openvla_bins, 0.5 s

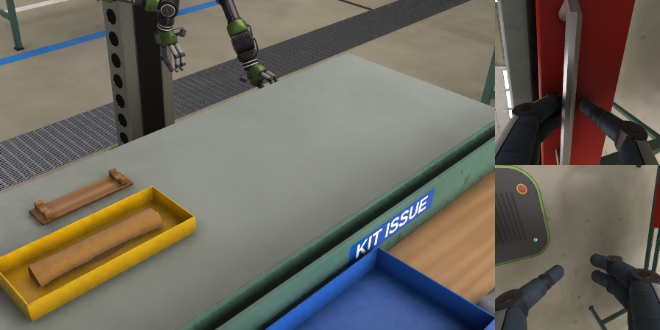R -272 -364 2281, 24 93 28, 65 6 -75, 33, tips 0 -26 145, 12 24 146, -12 24 146. L 109 -265 2252, 64 66 -38, -24 65 72, 3, tips 0 11 145, 12 -9 146, -12 -9 146. Base. Camera 1724, 2 -84 -54

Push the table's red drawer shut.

128 128 128 128 128 128 67 128 128 128 128 128 128 128 128 128 135 132 122 128 128 128 12 128 128 128 128 128 128 128 127 129 128 128 128
